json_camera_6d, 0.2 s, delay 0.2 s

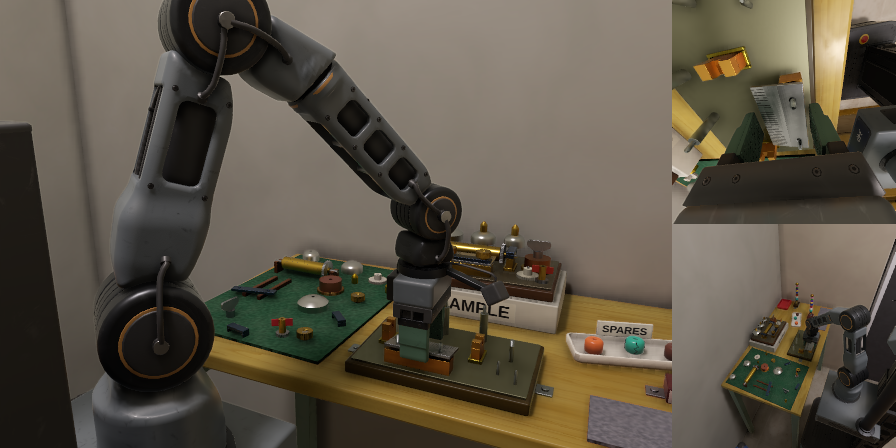R 120 161 755, 2 96 28, -45 26 -86, 58. Base. Camera 1261, -1 -97 -25
{"arm": {"position": [0.120, 0.161, 0.755], "rotation": [0.895, 0.104, -0.434, -0.446, 0.258, -0.857], "gripper": 0.058}, "base": [0.000, 0.000, 0.000]}

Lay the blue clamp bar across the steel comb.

{"arm": {"position": [0.108, 0.123, 0.759], "rotation": [0.898, 0.102, -0.427, -0.439, 0.260, -0.860], "gripper": 0.028}, "base": [0.000, 0.000, 0.000]}
